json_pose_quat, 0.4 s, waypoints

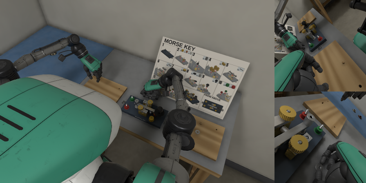R 587 10 -4, 0 0 -100, -16 99 0, 7, tips 18 31 106, 18 62 108, 6 44 66, -10 41 58, -21 40 53. L 501 301 93, 0 0 -100, 6 100 0, 15, tips 15 -25 124, 15 -68 126, 6 -43 74, -10 -40 66, -21 -39 59. Base. Camera -45 -220 849, 58 28 -77, 44 -90 1
{"right": {"position": [0.587, 0.010, -0.004], "rotation": [0.001, 0.081, -0.997, -0.001], "gripper": 0.007, "thumb": [0.018, 0.031, 0.106], "index": [0.018, 0.062, 0.108], "middle": [0.006, 0.044, 0.066], "ring": [-0.010, 0.041, 0.058], "little": [-0.021, 0.040, 0.053]}, "left": {"position": [0.501, 0.301, 0.093], "rotation": [0.001, -0.031, -1.000, -0.002], "gripper": 0.015, "thumb": [0.015, -0.025, 0.124], "index": [0.015, -0.068, 0.126], "middle": [0.006, -0.043, 0.074], "ring": [-0.010, -0.040, 0.066], "little": [-0.021, -0.039, 0.059]}, "base": [0.000, 0.000, 0.000]}

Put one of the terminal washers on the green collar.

{"right": {"position": [0.587, 0.010, -0.002], "rotation": [0.000, 0.078, -0.997, 0.000], "gripper": 0.000, "thumb": [0.018, 0.033, 0.105], "index": [0.019, 0.057, 0.106], "middle": [0.006, 0.045, 0.064], "little": [-0.021, 0.041, 0.052]}, "left": {"position": [0.501, 0.300, 0.093], "rotation": [0.002, -0.026, -1.000, 0.001], "index": [0.016, -0.068, 0.126], "middle": [0.007, -0.043, 0.073], "ring": [-0.010, -0.040, 0.065]}}
